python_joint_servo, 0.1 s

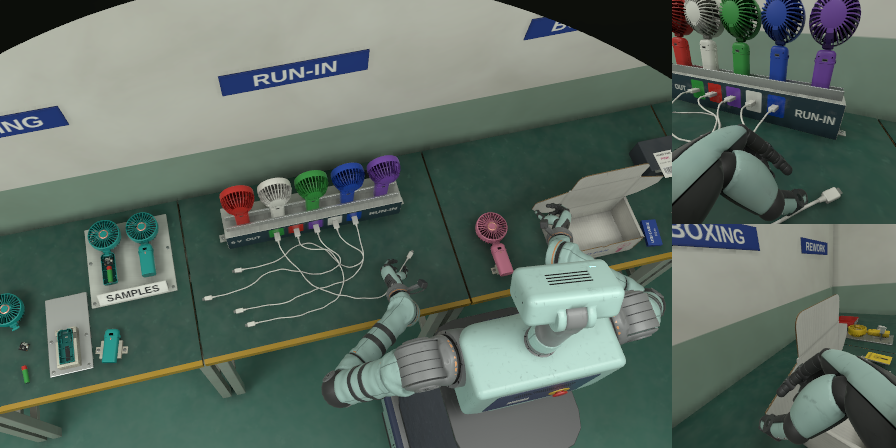R joints 8 40 -31 144 117 126 -96, 392 -248 255, 75 25 -62, 31 -95 -1, 14, tips 13 21 105, 13 58 105, 6 37 62. L joints 4 38 -51 111 132 60 -59, 390 140 53, 50 -58 -64, -76 -65 0, 11, tips 13 -23 104, 13 -56 105, 5 -36 62. Torso joints 373. Base. Camera -229 516 1894, 39 -11 -91, -23 -97 2
right.servo_j([0.139, 0.700, -0.540, 2.507, 2.051, 2.192, -1.668])
right.gripper.move(0.014)
right.move_thumb(0.013, 0.021, 0.105)
right.move_index(0.013, 0.058, 0.105)
right.move_middle(0.006, 0.037, 0.062)
left.servo_j([0.065, 0.655, -0.892, 1.931, 2.300, 1.045, -1.022])
left.gripper.move(0.011)
left.move_thumb(0.013, -0.023, 0.104)
left.move_index(0.013, -0.056, 0.105)
left.move_middle(0.005, -0.036, 0.062)
torso.move(0.373)
base.move(0.000, 0.000, 0.000)

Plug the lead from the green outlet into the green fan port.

right.move_middle(0.006, 0.037, 0.061)
left.servo_j([0.066, 0.652, -0.892, 1.927, 2.306, 1.039, -1.015])
left.gripper.move(0.010)
left.move_thumb(0.013, -0.022, 0.104)
left.move_index(0.012, -0.056, 0.106)
left.move_middle(0.005, -0.037, 0.062)
